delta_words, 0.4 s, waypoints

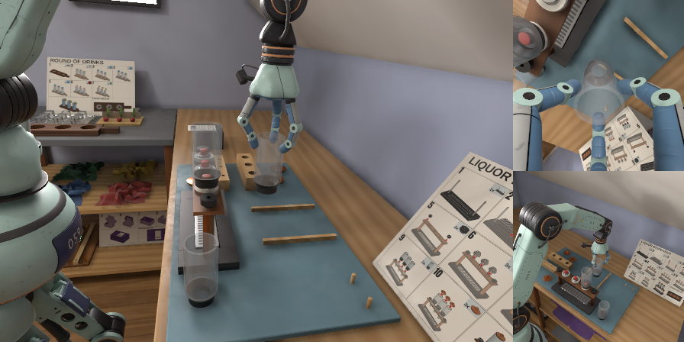R 41 197 587, 0 100 -1, 95 0 30, 50, tips 0 -32 146, 29 17 146, -29 17 146. Base. Camera 449, 3 41 91, 100 -7 0

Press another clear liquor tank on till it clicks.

R left 83 up 53 away 41 tipaway 1 ccw 3 close 15t500530486i464477477m538478476 B500500500
